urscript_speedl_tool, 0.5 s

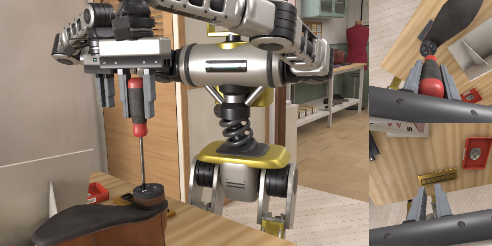R -200 138 908, 0 100 0, -73 0 69, 16. L -83 110 617, -1 100 -1, -95 0 30, 29. Base. Camera 470, -1 21 98, 100 4 0

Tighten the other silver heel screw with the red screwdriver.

speedl(in_tool([0.000, 0.000, 0.000, 0.00, 0.00, 0.00]), a=5) # right
rq_move(218) # right
speedl(in_tool([0.001, 0.001, 0.000, -0.01, 0.01, 0.91]), a=5) # left
rq_move(254) # left
set_base([0.000, 0.000, 0.000])
